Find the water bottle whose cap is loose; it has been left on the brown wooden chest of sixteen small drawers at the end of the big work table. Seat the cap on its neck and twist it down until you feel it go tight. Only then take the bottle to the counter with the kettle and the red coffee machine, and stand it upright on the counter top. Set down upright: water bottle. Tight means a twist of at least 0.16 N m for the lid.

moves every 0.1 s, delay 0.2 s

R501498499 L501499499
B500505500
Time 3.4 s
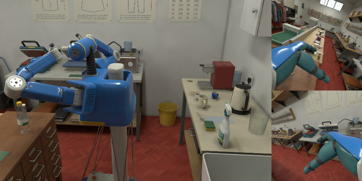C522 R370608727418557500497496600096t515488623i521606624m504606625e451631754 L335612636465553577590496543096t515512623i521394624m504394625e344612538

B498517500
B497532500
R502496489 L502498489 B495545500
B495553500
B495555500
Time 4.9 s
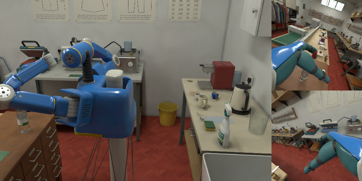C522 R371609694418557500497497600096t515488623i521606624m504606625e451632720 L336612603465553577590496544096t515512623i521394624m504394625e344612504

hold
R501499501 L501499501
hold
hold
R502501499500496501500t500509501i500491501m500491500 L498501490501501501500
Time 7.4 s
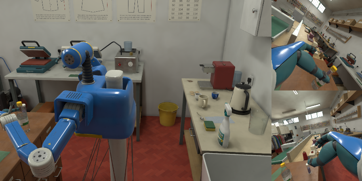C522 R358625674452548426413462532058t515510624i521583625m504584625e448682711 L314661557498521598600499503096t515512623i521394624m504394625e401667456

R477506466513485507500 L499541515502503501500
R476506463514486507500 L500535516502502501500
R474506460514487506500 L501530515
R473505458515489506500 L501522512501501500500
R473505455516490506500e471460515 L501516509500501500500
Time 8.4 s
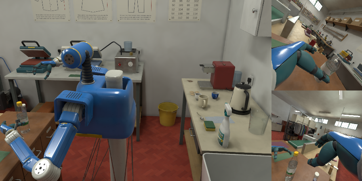C522 R333633635468575441420446474058t515510624i521583625m504584625e418649723 L314683567502518598600500498096t515512623i521394624m504394625e399685464

R483503467512498502500e446489489
R481504461514498502500e427505480
R480505454516499501500e420503471
R482506450518499500500e420493460
R486506449519500500500
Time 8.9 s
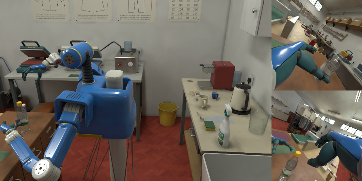C522 R323636617468586459423452458058t515510624i521583625m504584625e390641716 L314683567502518598600500498096t515512623i521394624m504394625e399685464

R493506456518501499500
R499506466515502498500
R504505477511502498500
R505504486507502498500
R504501495503501499500
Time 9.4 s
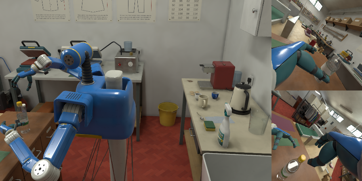C522 R320641598471594485422467447058t515510624i521583625m504584625e364633696 L314683566502518598600500498096t515512623i521394624m504394625e399685464

hold
hold
hold
hold
L502498500
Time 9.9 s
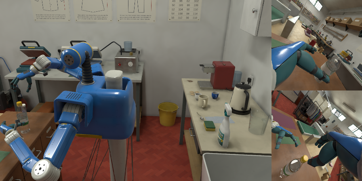C522 R320641597471595488421470447058t515510624i521583625m504584625e362632694 L314683567502518598600500498096t515512623i521394624m504394625e399685464

R502498501 L502497500
hold
L501498501
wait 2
R497503500501497497500 L501501512t500496501i500505501m500505500
R492507500503494495500 L500503523
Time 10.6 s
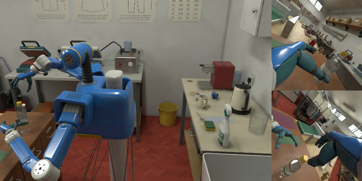C522 R320641597471595488421470447058t515510624i521583625m504584625e362632694 L314683566502518598600500498096t515512623i521394624m504394625e399685464

R488512500505492492500 L500506534i500507501m500505500
R487514500505492492500 L499508539500500500500t500494500i500505500m500505500
R489514500505491491500 L499508541t500496501i500502500m500501500
R491515500505491491500 L500507540t500486502i500507501m500504500
R493516500505491491500 L501506536t500495501i500503500m500502500
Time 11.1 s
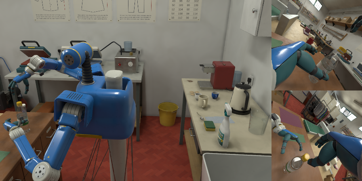C522 R315647597485599492425483436058t515510624i521583625m504584625e360634692 L313686582503517598600500497088t515505624i521403625m504401625e393699477

R494516499505491492500 L501505531t500489501i500508501m500505500
R496514500504492493500 L500504523t500502499i500499500m500501500
R498512499504494494500 L501502517t500506498i500495499
R500507500 L501500509t500508499i500494499
R501501500501499499500 L501499503m500499500
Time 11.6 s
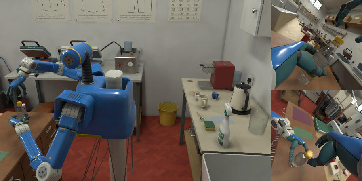C522 R313655597499600499434499425058t515510624i521583625m504584625e357637688 L313689596503517598600500497078t515498625i521407626m504404625e390709491

Lt500502500
R502498500
hold
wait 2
L501499499
hold
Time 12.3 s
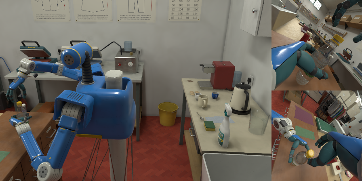C522 R313656597500600500435500424058t515510624i521583625m504584625e357637687 L313689597503517598600500497085t515503625i521403625m504403625e390709492

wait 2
Lt500496500i500505500m500505500
hold
Lt500496500i500505500m500505500
Lt500496500i500505500m500505500
Lt500496500i500505500m500505500
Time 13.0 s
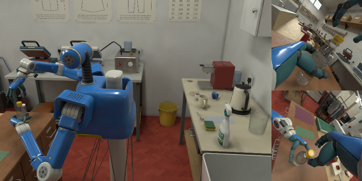C522 R313656597500600500435500424058t515510624i521583625m504584625e357637687 L313689596502517598600500497077t515500625i521408625m504407625e390709492

Lt500496500i500505500m500505500
Lt500496500i500505500m500505500
Lt500496500i500505500m500505500
Lt500496500i500505500m500505500
Lt500496500i500505500m500499500
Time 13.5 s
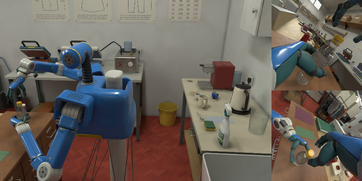C522 R313656597500600500435500424058t515510624i521583625m504584625e357637687 L313689596502517598600500497065t515494625i521415625m504414625e390709492

Lt500496500i500505500m500498500
Lt500501500i500499500
Lt500491500i500507500m500505500
Lt501480498i500514499m500509499
Lt501471495i499520497m500512498
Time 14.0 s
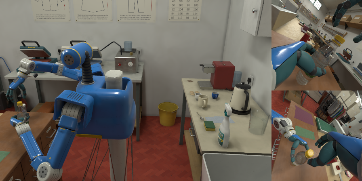C522 R313656597500600500435500424058t515510624i521583625m504584625e357637687 L313689596502517598600500497060t516491625i521418625m504415625e390709492

hold
Lt502471494i499521496m500512498
hold
hold
hold
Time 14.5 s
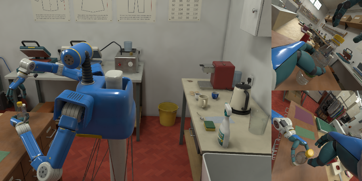C522 R313656597500600500435500424058t515510624i521583625m504584625e357637687 L313689597502517598600500497055t515488624i521420625m504418625e390709492

R502508499t500506500i500495500m500495500
R503516498
R503519499i500495500
R502514499t500503500m500499500
R502508500t500510499i500493499m500497500
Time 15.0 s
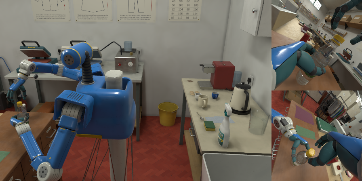C522 R313661596500600500435500424049t515515624i521578625m504579625e357639688 L313689597502517598600500497054t515488624i521420625m504418625e390709492

Rt500503500i500497500m500499500
Rt500498500i500501500m500499500
hold
hold
hold
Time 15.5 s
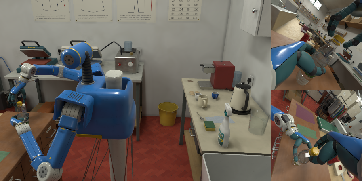C522 R313663596500600500435500424043t515518624i521576625m504578625e357641688 L313689597502517598600500497054t515488624i521420625m504418625e390709492

hold
R501498499
hold
hold
hold
R501499500t500505500i500495500m500496500
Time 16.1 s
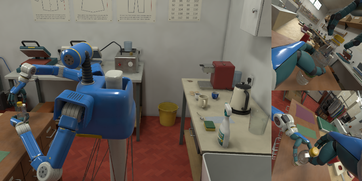C522 R313663596500600500435500424046t515516624i521577625m504578625e357641688 L313689597502517598600500497054t516488624i521420625m504418625e390709492

hold
Ri500495500m500496500
Rt500504500i500495500m500496500
Rt500504500i500495500m500496500
Ri500495500m500496500
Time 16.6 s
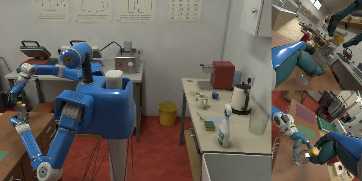C522 R313663596500600500435500424035t515522624i521570625m504572625e357641688 L313689597502517598600500497054t516488624i521420625m504418625e390709492

Rt500504500i500495500m500496500
Rt500504500i500501500m500496500
Rt500501500i500501500m500496500
Rt500499500m500496501
Rm500496500
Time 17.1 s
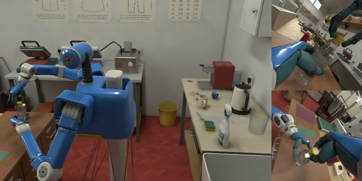C522 R313663596500600500435500424028t515525624i521569626m504567625e357641688 L313689597502517598600500497054t516488624i521420625m504418625e390709492

Rt500506499i500495499m500499499
Rt501515497i500490498m500497498
hold
R501498500500502500500t501515496i499490497m500495498
R501498500500513500500t501517495i499488496m500494498
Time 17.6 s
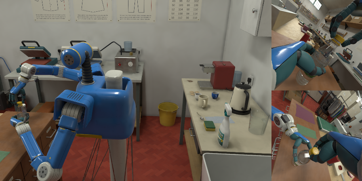C522 R313663596500600500435500424024t515527624i522567625m504565625e357641688 L313689597502517598600500497054t516488624i521420625m504418625e390709492

R502498500500527500500t501518495i499487496
R502498499500542501500
R502498499500552501500t503518495
R501498499500557501500t503520494m501493498e481485466
R501498499500558500500t504523492i499485495m501493497e482472460
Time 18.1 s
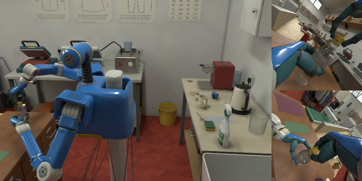C522 R313663596500600500406500466024t514527624i521566625m504565625e355635684 L313689597503518598600500497054t516488624i521420625m504418625e390709492

R501498498500558500500t504525491i499484495m501492497e487453456
R502498499500559500500t504526490i499483494m500491496e494439452
R502498500501559500500t504526491e500439449 Lt501470495
R502497501501559500500e506444447
R501497501500559500500e510451445
